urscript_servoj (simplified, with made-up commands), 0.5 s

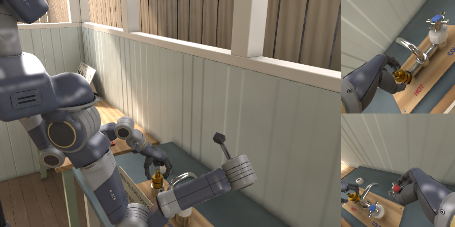R joints 53 30 -9 88 60 -97 -2, 480 -347 220, 8 71 -70, 99 -11 0, 12, tips 16 28 124, 16 64 125, 6 45 62, -10 43 55, -22 42 51. L joints 4 24 -47 92 9 -72 15, 469 -49 95, 0 0 -100, -85 52 0, 46, tips 15 -16 125, 24 -77 125, 6 -77 125, -10 -40 66, -21 -39 59. Torso joints 709. Base. Camera -197 -841 740, 64 69 -35, 73 -68 0
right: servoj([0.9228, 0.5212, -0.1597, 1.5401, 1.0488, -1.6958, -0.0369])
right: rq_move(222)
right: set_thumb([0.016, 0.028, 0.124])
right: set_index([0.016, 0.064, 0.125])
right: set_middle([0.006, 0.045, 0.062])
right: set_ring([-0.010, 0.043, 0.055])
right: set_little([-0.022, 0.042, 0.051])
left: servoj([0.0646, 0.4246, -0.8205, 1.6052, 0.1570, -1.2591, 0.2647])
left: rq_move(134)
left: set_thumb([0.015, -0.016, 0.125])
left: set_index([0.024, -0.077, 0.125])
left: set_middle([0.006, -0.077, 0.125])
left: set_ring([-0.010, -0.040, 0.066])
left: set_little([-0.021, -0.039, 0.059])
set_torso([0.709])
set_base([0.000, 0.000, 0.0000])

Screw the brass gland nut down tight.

right: servoj([0.9223, 0.5209, -0.1600, 1.5429, 1.0486, -1.6962, -0.0348])
right: rq_move(254)
right: set_thumb([0.021, 0.066, 0.107])
right: set_index([0.022, 0.027, 0.105])
right: set_ring([-0.010, 0.042, 0.055])
right: set_little([-0.021, 0.042, 0.051])
left: servoj([-0.2805, 0.5229, -0.7303, 1.4604, -0.2696, -1.6343, 1.1884])
left: rq_move(164)
left: set_thumb([0.015, -0.022, 0.125])
left: set_index([0.024, -0.072, 0.125])
left: set_middle([0.006, -0.071, 0.125])
set_base([0.000, 0.000, -0.0001])
